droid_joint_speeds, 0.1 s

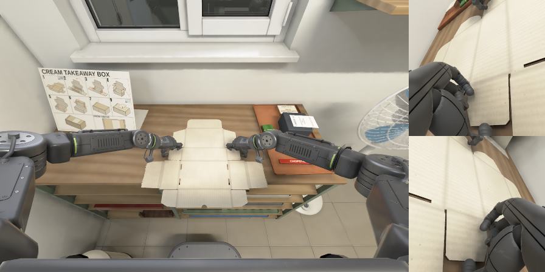R joints 56 45 -88 83 93 -28 -36, 527 -147 771, 4 7 -100, 50 86 8, 27, tips 13 13 91, 13 67 91, 5 36 62, -8 34 56, -18 33 50. L joints 72 43 -113 83 114 -16 -44, 529 145 772, 5 -7 -100, -49 87 -9, 27, tips 13 -12 91, 13 -66 91, 5 -37 63, -9 -34 55, -18 -33 50. Torso joints 740. Base. Head 0 52. Camera 130 0 1403, 62 0 -78, 0 -100 0

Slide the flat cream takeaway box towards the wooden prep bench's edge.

[-0.05, 0.29, 0.18, 0.33, 0.16, 0.08, -0.19, 0.51, -0.009, -0.059, 0.077, -0.002, 0.056, 0.060, 0.000, 0.000, 0.000, 0.000, 0.000, 0.000, 0.000, 0.000, 0.000, 0.02, 0.44, 0.15, 0.41, -0.01, 0.10, -0.10, 0.73, 0.000, 0.000, 0.000, 0.000, 0.000, 0.000, 0.000, 0.000, 0.000, 0.000, 0.000, 0.000, 0.000, 0.000, 0.000, 0.000, 0.000, 0.000, 0.00, 0.00, 0.00]
